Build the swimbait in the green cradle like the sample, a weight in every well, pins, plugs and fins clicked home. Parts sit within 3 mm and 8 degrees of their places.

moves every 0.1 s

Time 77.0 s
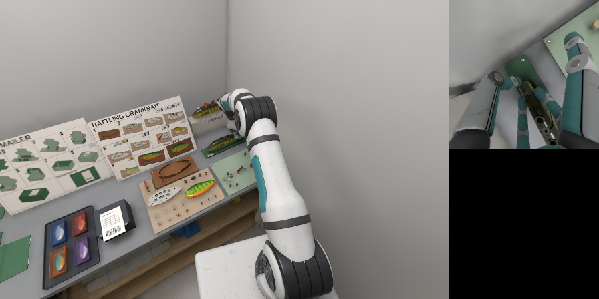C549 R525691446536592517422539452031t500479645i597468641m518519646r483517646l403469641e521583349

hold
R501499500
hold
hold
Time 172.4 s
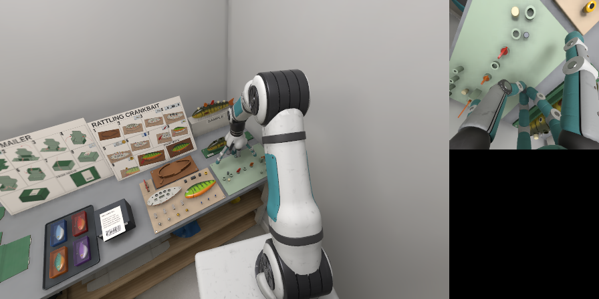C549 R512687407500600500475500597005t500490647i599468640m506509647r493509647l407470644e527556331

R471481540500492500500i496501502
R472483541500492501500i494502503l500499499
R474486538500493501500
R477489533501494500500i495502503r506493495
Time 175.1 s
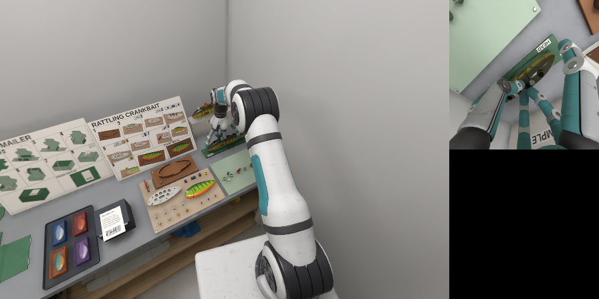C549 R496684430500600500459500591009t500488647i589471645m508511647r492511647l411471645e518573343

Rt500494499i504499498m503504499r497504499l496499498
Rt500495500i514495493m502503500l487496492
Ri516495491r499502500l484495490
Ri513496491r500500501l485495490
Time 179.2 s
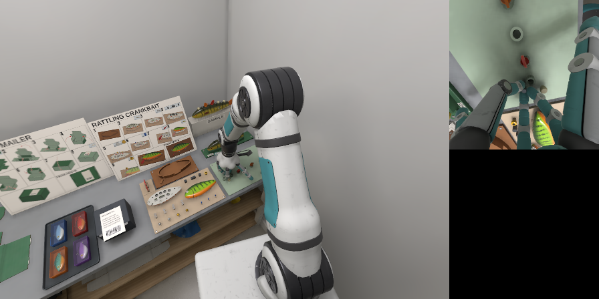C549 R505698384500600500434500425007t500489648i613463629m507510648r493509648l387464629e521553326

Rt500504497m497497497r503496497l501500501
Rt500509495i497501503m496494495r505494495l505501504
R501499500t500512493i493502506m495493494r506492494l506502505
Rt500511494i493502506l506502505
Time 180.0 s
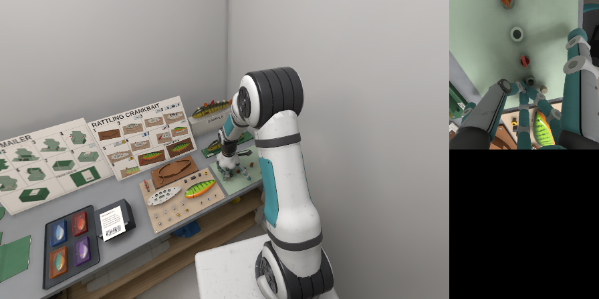C549 R505698384500600500434500425005t500490646i601467639m507509646r494509647l399467639e521553327

R501498500500499500500l506502504
R499492502500498500500i495502503l507502504
R497485507500496501500i495502503l506502504
R493481518500493501500
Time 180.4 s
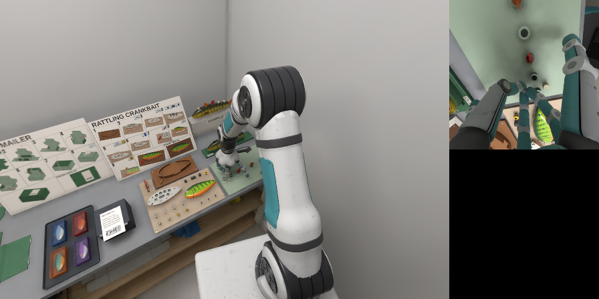C549 R503694387500600500438500422005t500490646i595469643m507509646r494509647l406470643e521552326

R489480529500491500500i496501502l503501502
R484481538500489500500l501500500
R481481544500488500500
R481482546500488500500i497501501
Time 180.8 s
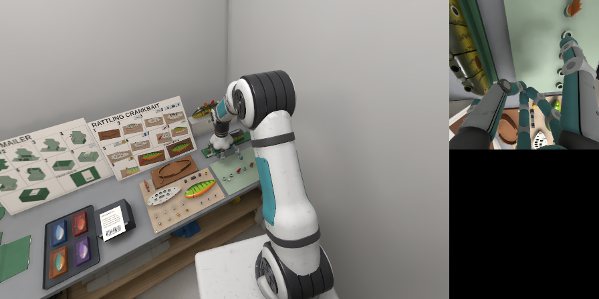C549 R496686405500600500452500412005t500490646i592470644m507509646r494509647l408470644e519556329

R481484545501488500500l502501501
R482487542501488500500
R484490537500489501500
R489496528500491501500
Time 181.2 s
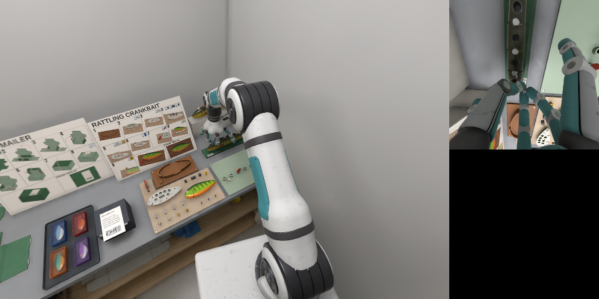C549 R488681422500600499468499405005t500490646i589471645m507509646r494509647l410471645e516566337

R494500518501493500500
R498501507501496500500
R500500501
hold
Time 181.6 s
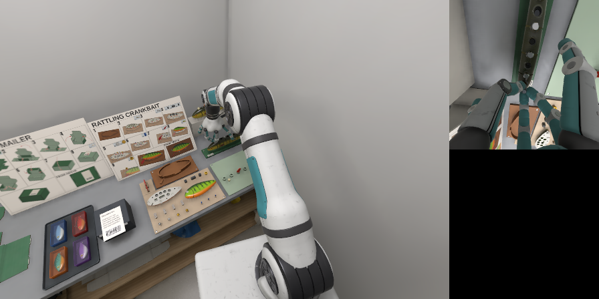C549 R487682426500600500473500404005t500490646i589471645m507509646r494509647l410471645e515570340

hold
R501501500
R501502500
R501503499
R502503499
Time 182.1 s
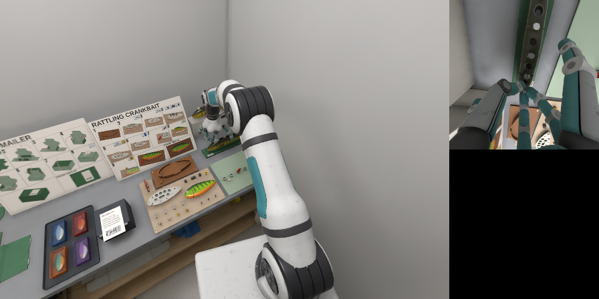C549 R487683426500600500472500404005t500490646i589471645m507509646r494509647l410471645e514571340

R502504499
R501504499
hold
hold
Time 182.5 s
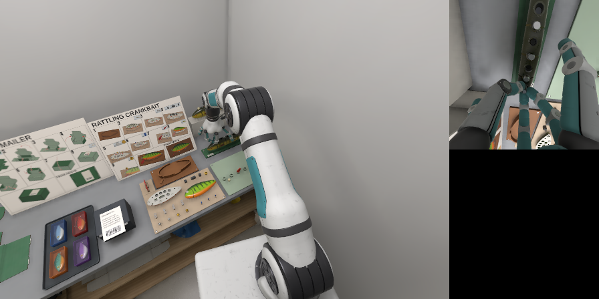C549 R487685426500600500472500404005t500490646i589471645m507509646r494509647l410471645e514571341

hold
Rt500505498m497497498r502496498
Rt500501500m500499500r500499500
Rt500499500m501500500r500501500
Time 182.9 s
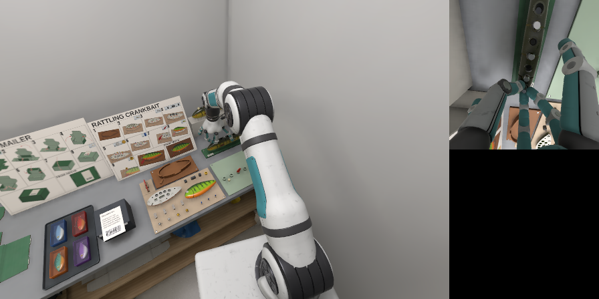C549 R487685426500600500472500404007t500489647i589471645m507509647r493509647l410471645e514571341

Rm501501499
Rt500499499m500501499r500501499
Rm500501499r499501499
Rt500496499m502503500r497504499
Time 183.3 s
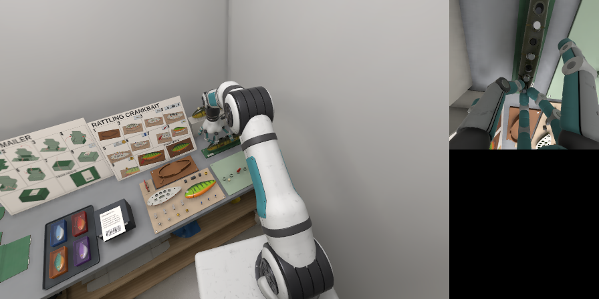C549 R487685426500600500472500404010t500487646i589471645m508510646r492511646l410471645e514571341

hold
Rt500497500i510497495r498502500l491497495
Ri516495491l487496492
R502493498500502500500i515495490l484495489
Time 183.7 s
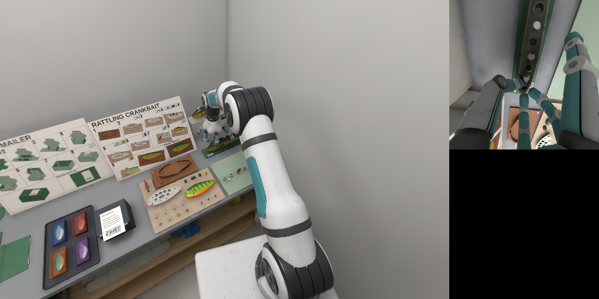C549 R487684425500600500472500404017t500484646i601467639m510513646r490513646l401468640e514571341

R503482495500505500500i511496492l488496491
R508477487500511500500t500496500i509497493m502504500r498503500l490497492
R514482475500518500500t500492500i506498494m504507500r496506500
R518492464500523500500t500489500i503499497m506509500r494508500l496498496
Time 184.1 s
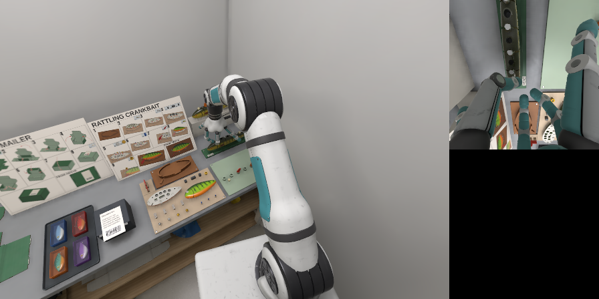C549 R491677418500600500453500412026t500478646i610464632m512517646r488517646l389464631e517563335

R521501458500525500500t500491501i503499497m506508501r494508501l498499498
R522508455500526500500i502499498
R523513454500526500500t500498500i504499496
R523516455500526500500m501501500
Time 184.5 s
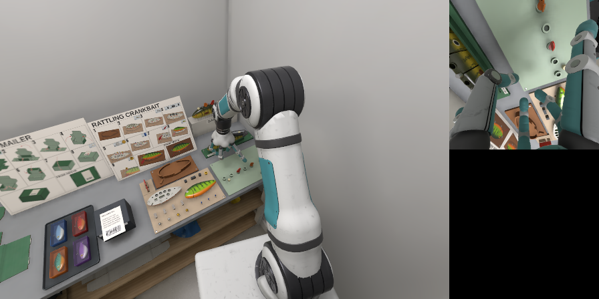C549 R500681398500600501422501437042t500471647i610464632m517523647r483523647l388463629e521552325

R522517455499526500500
R521519457499525500500
R520520460500525500500
R517518467500522500500
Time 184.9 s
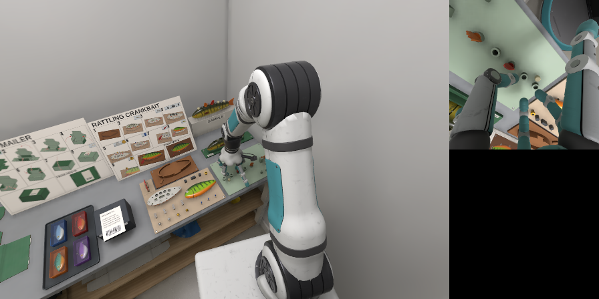C549 R508690380500600501404500471042t500471646i610464632m517524647r483523647l388463629e524547320

R512516477499517500500
R507511487499511500500
R503504495500505500500
hold
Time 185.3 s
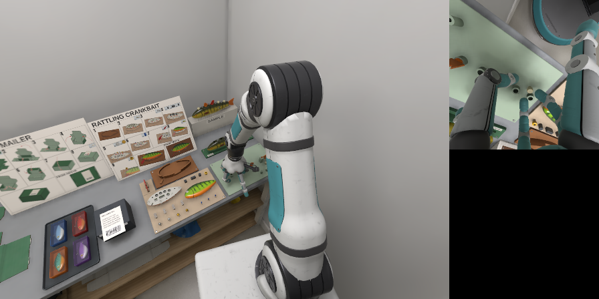C549 R511694376500600500401500485042t500471646i610464632m517524647r483523647l388463629e525547320

R501499499
hold
R501502499
R501507499
R501509499
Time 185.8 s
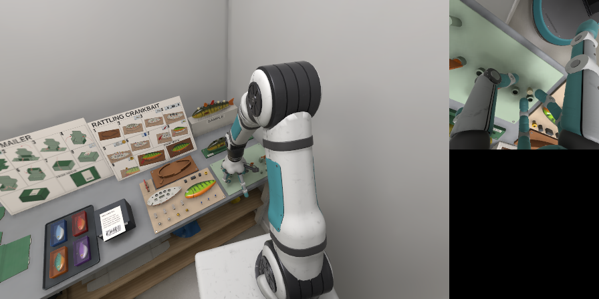C549 R511695376500600500401500485042t500471646i610464632m517524647r483523647l388463629e524548321

R501508500
R501505500
R501503499
R500501499t500503500i503499497m498497500r503497500
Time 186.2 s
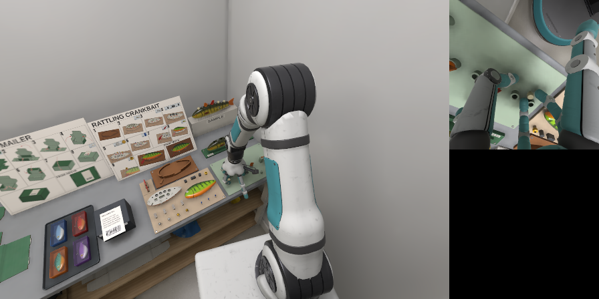C549 R511698376500600500401500485042t500471646i610464632m517524647r483523647l388463629e524549323

R499500499t500507500m496494500r505494500
Rt500510500m494492500r506492500
R500499500t500505500m497495500r504495500
R500499500t500505500i502499498m499500499r501499499
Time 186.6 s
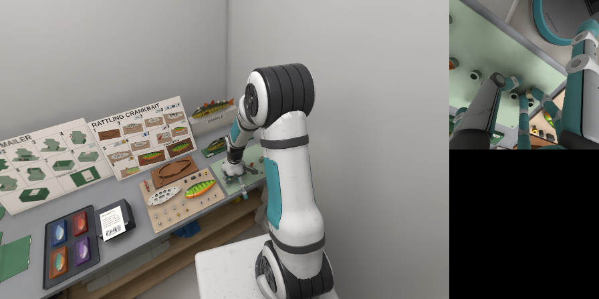C549 R510699376500600500401500485027t500480647i611464631m514517647r487517648l388463629e524549323

Rt500502499m497498498r503498498l500500501
Rt500503498i499500501m496497498r504497498l504501504
Ri497501503l506502505
R501499499t500502499i495502504m496497498r504497498l506502505
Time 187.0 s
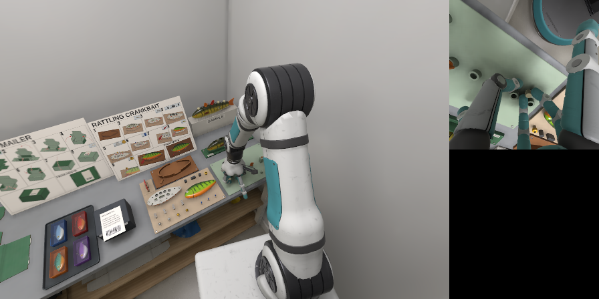C549 R510699376500600500401500485022t500483645i610464632m513516646r487515646l391464633e524549323

Rl504501503
Ri497501503
Ri495502504m496498499
Rl498499498
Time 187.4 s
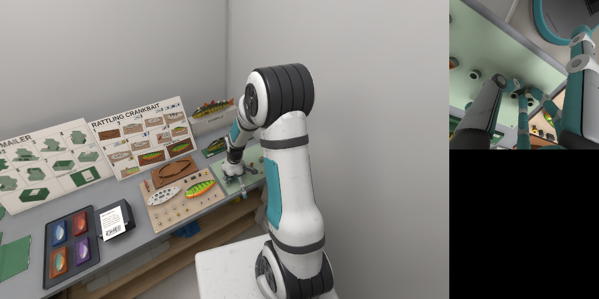C549 R510699375500600500401500485020t500484645i605466636m513515646r487514646l399467639e524549323

Ri497501502
hold
Ri499500500l496499497
Ri498500501
Ri497501502
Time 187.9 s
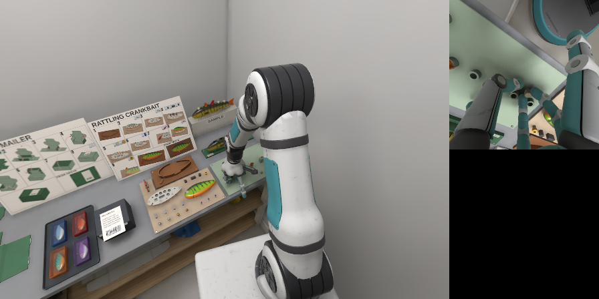C549 R510699375500600500401500485020t500484645i600468640m513514646r487514646l399467639e524549323

Ri497501502
hold
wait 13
R499488504
R496476511
